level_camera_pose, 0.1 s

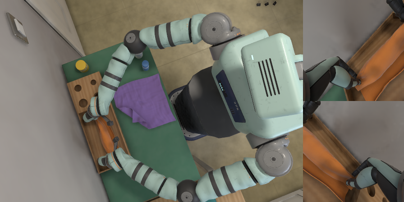R -269 1122 44, 13 99 5, -92 14 -36, 0, tips 13 30 105, 14 43 105, 6 38 53. L -199 1122 -139, 13 99 5, 93 -14 35, 0, tips 12 -30 105, 14 -42 105, 6 -38 53. Base. Camera 1165, 0 99 11, 100 0 0
R433780261513599505408514464000t500500500i500500500m500500500 L450781215513599505593486535000t500500500i500500500m500500500 B500500500

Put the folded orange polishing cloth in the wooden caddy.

R431784260516599506408517465000t501517493i503484493 L449784214516599506592483535001t502483494i503514494
